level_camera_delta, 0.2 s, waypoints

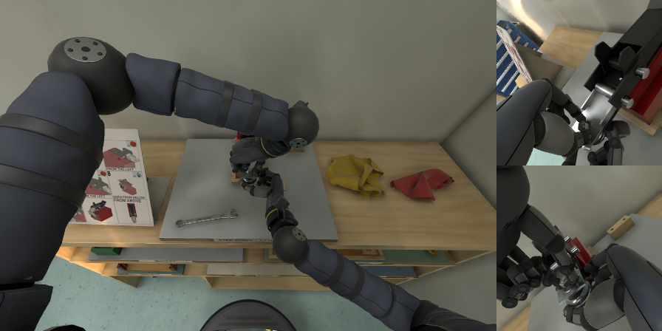R 3 461 347, -75 25 61, 63 1 77, 23, tips 14 20 124, 14 72 125, 6 45 63, -10 43 56, -22 42 51. L 2 430 348, 0 100 1, 90 0 -44, 3, tips 15 -34 125, 16 -59 125, 6 -44 74, -10 -40 65, -22 -40 59. Base. Head 0 50. Camera 606, 0 77 64, 100 0 0

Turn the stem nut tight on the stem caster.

R500499499500500500485t503518497i503481495m500500500r500500500l500500500 L500500500499554500497t501484495i502513495m500500495r500500496l501499497 B500500500 E499500
